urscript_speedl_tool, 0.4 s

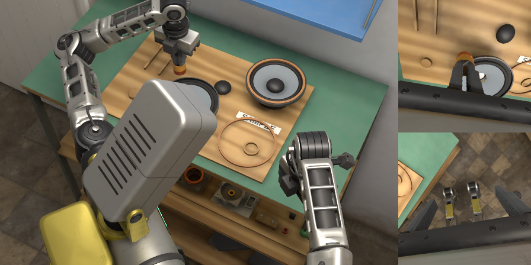R 184 1073 550, 0 100 0, 43 0 -90, 110. L -84 1143 1012, 1 100 2, 87 0 -50, 9. Base. Camera 1279, -2 83 56, 100 3 0

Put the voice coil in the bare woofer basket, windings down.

speedl(in_tool([0.000, 0.000, 0.000, 0.00, 0.00, 0.00]), a=5) # right
rq_move(0) # right
speedl(in_tool([-0.136, 0.122, 0.045, 0.00, 0.00, 0.00]), a=5) # left
rq_move(223) # left
set_base([0.000, 0.000, 0.000])
